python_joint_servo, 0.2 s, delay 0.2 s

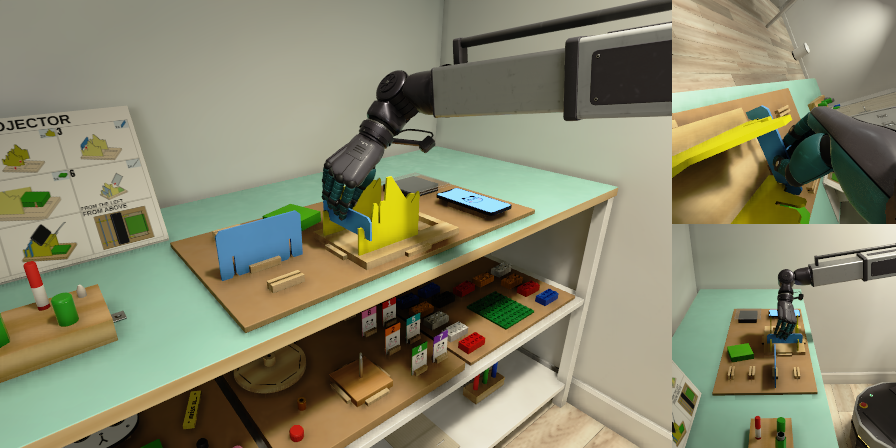R joints 19 82 187 41 -78 -120, 734 -111 851, 34 -4 -94, 6 100 -2, 0, tips 16 41 121, 20 59 122, 5 53 123, -12 52 119, -28 55 107. Torso joints 642. Base. Camera 351 541 1147, 48 -78 -39, -86 -51 -3
arm.servo_j([0.334, 1.427, 0.187, 0.716, -1.359, -2.094])
arm.gripper.move(0.000)
arm.move_thumb(0.016, 0.041, 0.121)
arm.move_index(0.020, 0.059, 0.122)
arm.move_middle(0.005, 0.053, 0.123)
arm.move_ring(-0.012, 0.052, 0.119)
arm.move_little(-0.028, 0.055, 0.107)
torso.move(0.642)
base.move(0.000, 0.000, 0.000)

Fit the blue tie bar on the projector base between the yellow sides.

arm.servo_j([0.333, 1.412, 0.189, 0.718, -1.346, -2.103])
arm.move_thumb(0.014, 0.048, 0.118)
arm.move_index(0.020, 0.056, 0.121)
arm.move_middle(0.005, 0.048, 0.120)
arm.move_little(-0.028, 0.056, 0.107)
